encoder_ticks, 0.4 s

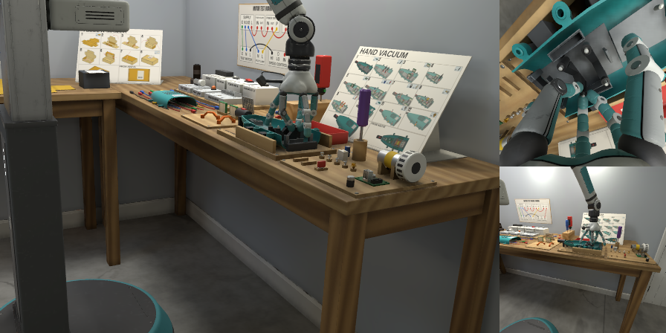R joints 37 60 83 -3 36 -38, 539 -365 911, -1 -3 -100, 100 6 -1, 8, tips 0 -12 146, 89 -29 145, 8 10 146, -6 9 146, -89 -29 145. Torso joints 856. Base. Camera -225 -1512 1179, 46 84 -27, 88 -47 4
2465,2733,2994,2017,2459,1616,8,0,-12,146,89,-29,145,8,10,146,-6,9,146,-89,-29,145,856,0,0,2048

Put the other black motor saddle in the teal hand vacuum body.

2465,2733,2994,2017,2459,1616,12,0,-15,146,89,-29,145,9,11,146,-6,10,146,-90,-30,145,856,0,0,2048
